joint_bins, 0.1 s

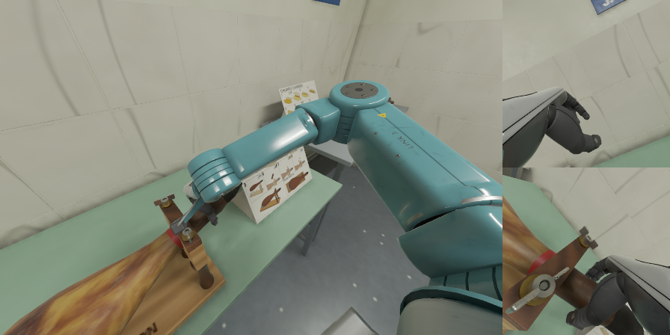R joints 111 29 -106 122 57 -77 84, 464 -74 243, 3 -12 -99, 97 25 0, 66, tips 15 6 124, 21 87 125, 4 88 125. L joints 127 82 -117 122 28 -49 93, 567 379 387, 62 -12 -77, -75 -36 -55, 22, tips 15 -21 124, 15 -73 126, 7 -44 74. Torso joints 307. Base. Head -28 37. Camera 145 -41 617, 70 -38 -60, -48 -88 0

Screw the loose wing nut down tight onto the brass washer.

128 128 128 128 128 128 128 176 128 128 128 128 128 128 128 128 128 128 128 128 128 128 128 128 57 128 128 128 128 128 128 128 128 128 128 128 128 128 128 128
